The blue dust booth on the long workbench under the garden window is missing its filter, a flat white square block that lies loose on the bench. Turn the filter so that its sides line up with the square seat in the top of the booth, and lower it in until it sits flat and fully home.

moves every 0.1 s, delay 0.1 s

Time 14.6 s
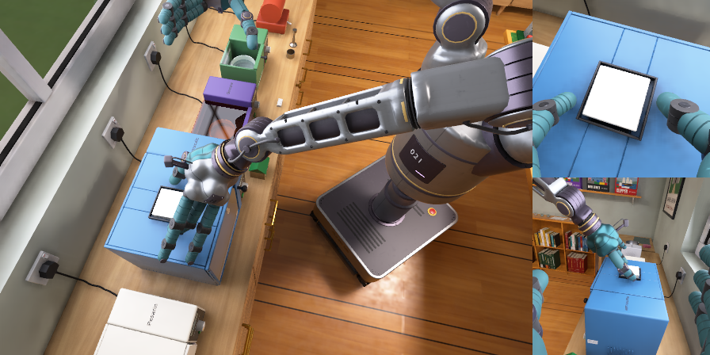C563 R463659438490507401401490509202t500381732i537616735m500616735r463616735e558582507 L441709336434575491489502599112t500564731i537335706m500424736r463335706e597591334

hold
Lm500501500
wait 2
L506489501
L511478501
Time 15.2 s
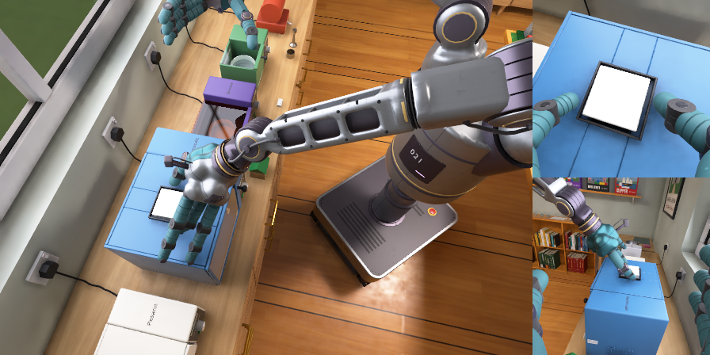C563 R463659438490507401401490509202t500381732i537616735m500616735r463616735e558582507 L441709336434575491489502599105t500560731i537335706m500427735r463335706e597591334

L519466502
L527463503e521476491
L536462503e527470492
L541465502e530468494
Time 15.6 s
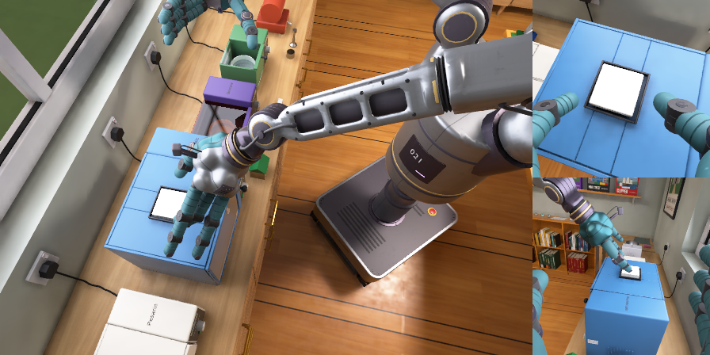C563 R463659438490507401401490509202t500381732i537616735m500616735r463616735e558583507 L449697337433574491489502599105t500560731i537335706m500427735r463335706e604581334

L540468504e530471496
L536473503e526478495
L529478503e520485494
L523483501e515490493
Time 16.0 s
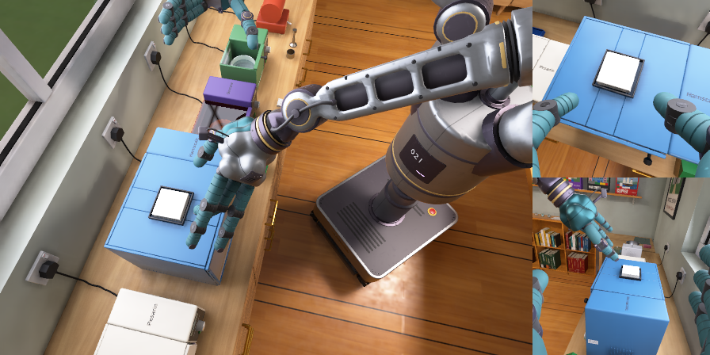C563 R463659438491507401401490509202t500381732i537616735m500616735r463616735e558583507 L464685339433573491489502599105t500560731i537335706m500427735r463335706e618567334

L514490501e506497494
R502498500 Le499503494
hold
hold
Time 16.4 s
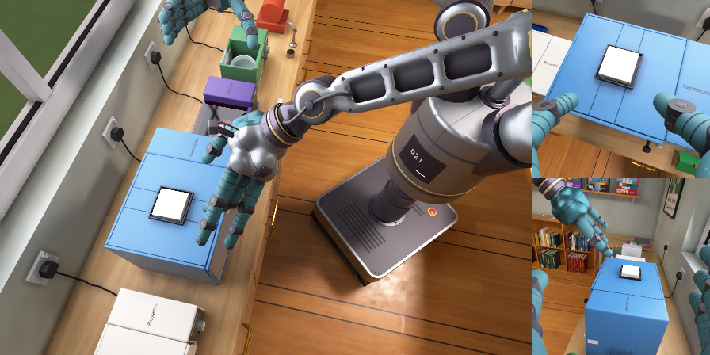C563 R463659438490507401401490509202t500381732i537616735m500616735r463616735e558583507 L469682339434574491489502599105t500560731i537335706m500427735r463335706e623562334

hold
hold
hold
hold
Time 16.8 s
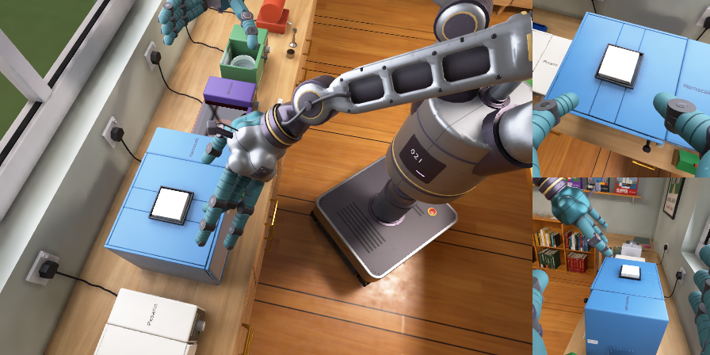C563 R463659438490507401401490509202t500381732i537616735m500616735r463616735e558582507 L468682339434575491489502599105t500560731i537335706m500427735r463335706e623563333

hold
hold
hold
hold
